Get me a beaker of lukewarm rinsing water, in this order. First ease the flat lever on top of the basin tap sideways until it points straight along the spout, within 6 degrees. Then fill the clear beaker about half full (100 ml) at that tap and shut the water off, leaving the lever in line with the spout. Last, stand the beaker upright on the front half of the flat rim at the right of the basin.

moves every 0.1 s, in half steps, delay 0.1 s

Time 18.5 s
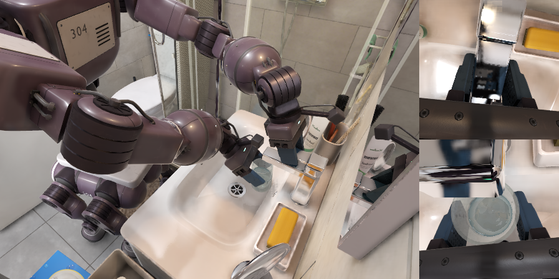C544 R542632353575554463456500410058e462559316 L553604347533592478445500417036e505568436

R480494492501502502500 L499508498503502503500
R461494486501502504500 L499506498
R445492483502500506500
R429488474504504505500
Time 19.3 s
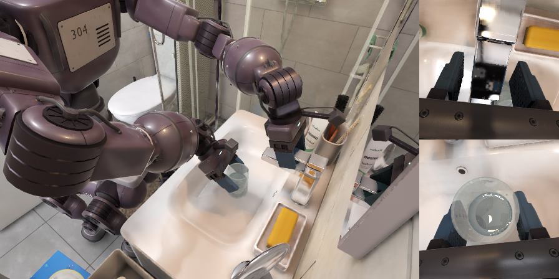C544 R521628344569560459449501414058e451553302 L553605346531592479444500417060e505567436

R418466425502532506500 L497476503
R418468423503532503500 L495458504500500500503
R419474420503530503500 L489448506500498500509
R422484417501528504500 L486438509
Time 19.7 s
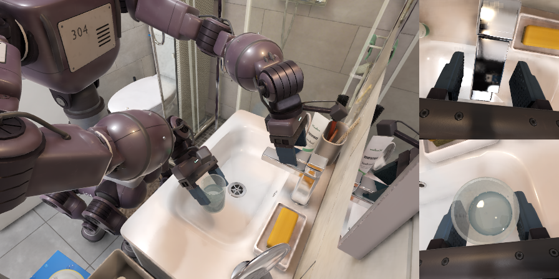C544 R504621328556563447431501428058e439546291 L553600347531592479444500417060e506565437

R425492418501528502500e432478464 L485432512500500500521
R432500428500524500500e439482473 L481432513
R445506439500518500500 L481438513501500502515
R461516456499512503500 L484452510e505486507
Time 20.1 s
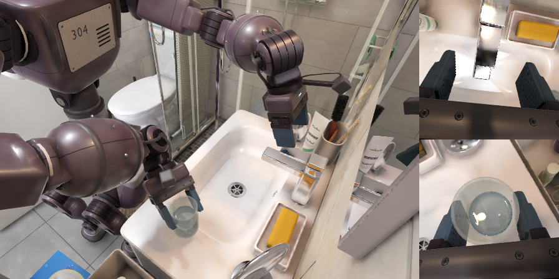C544 R488618311544564438418501442058e424541283 L549586349532592479444500417081e509560440

R478524474498508501500 L490470508500498500500
R492526488 L498488505
R497522497
R498516501 L497498499
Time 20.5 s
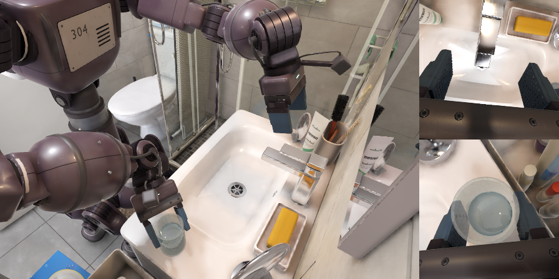C544 R482623304540564435415500448058e419543281 L547578351532592479445500416086e510558441

R499514503
hold
hold
hold
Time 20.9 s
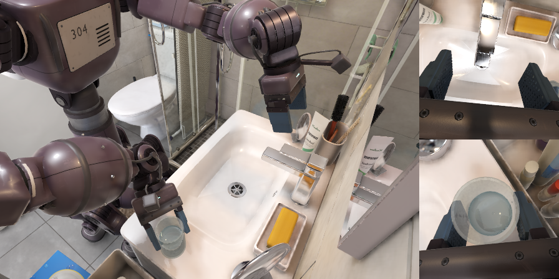C544 R482626304540564435415500448058e420545281 L547578351532592479445500416086e510558441

R500502500501500502528
hold
hold
hold
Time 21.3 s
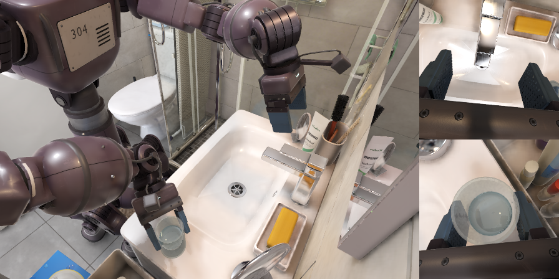C544 R482626304540565435415500448062e420545281 L547578351532592479445500416086e510558441

hold
hold
R499494503
R496486506
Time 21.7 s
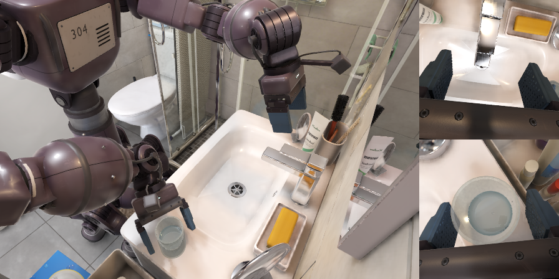C544 R482626304540565435415500448086e420545281 L547578351532592479445500417086e510558441

R490470514
R485452524
R482442532
R480436534500498500500
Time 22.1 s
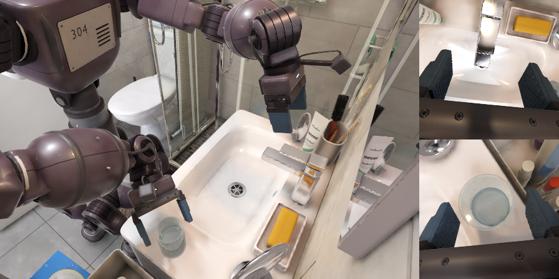C544 R480620307540565435415500448086e419542281 L547578351532592479445500416086e510558441

R478434535e494464500
R480434534500498500500e496464501
R483448529500498500500e496472501
R488466519500498500500
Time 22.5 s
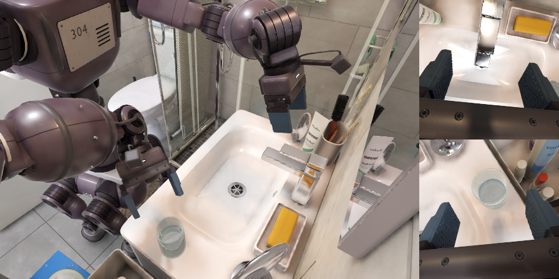C544 R476606315541565436416500446086e417534281 L547578351532592479445500417086e510558441

R493480511
hold
hold
hold
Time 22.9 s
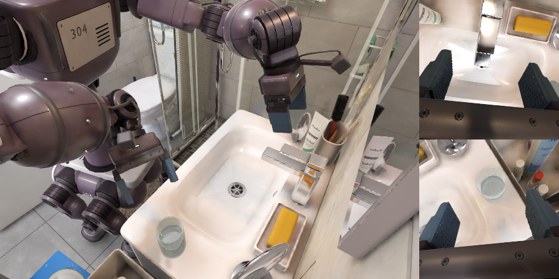C544 R474601318541565436416500446086e417532281 L547578351532592479445500416086e510558441

hold
hold
hold
hold
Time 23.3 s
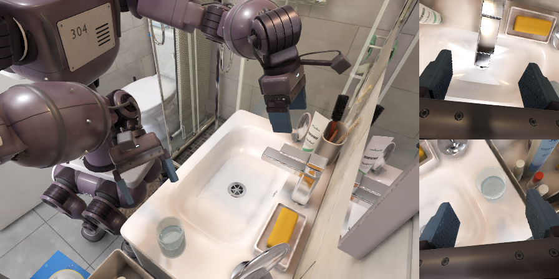C544 R474601318541565436416500446086e417532281 L547578351532592479445500417086e510558441

hold
hold
hold
hold
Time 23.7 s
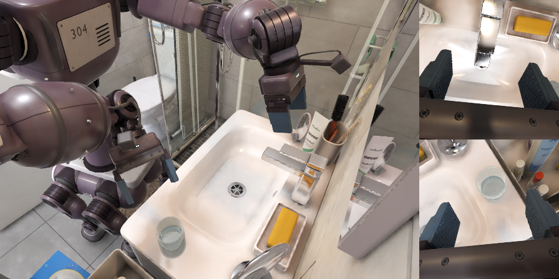C544 R474601318541565436416500446086e417532281 L547578351532592479445500416086e510558441

hold
hold
hold
hold
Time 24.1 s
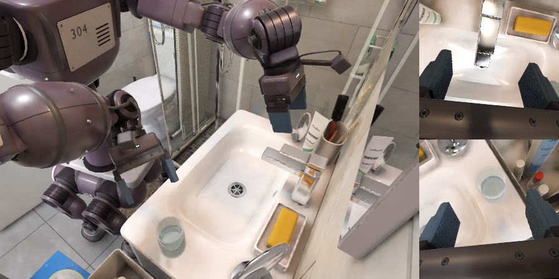C544 R474601318541565436416500446086e417532281 L547578351532592479445500416086e510558441

hold
hold
hold
hold
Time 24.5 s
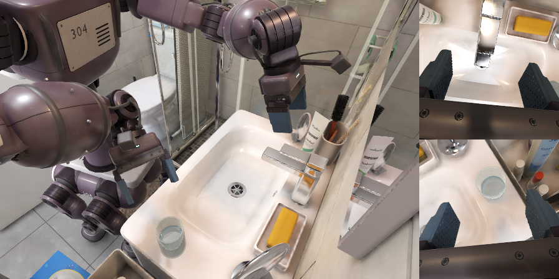C544 R474601318541565436416500446086e417532281 L547578351532592479445500416086e510558441

done
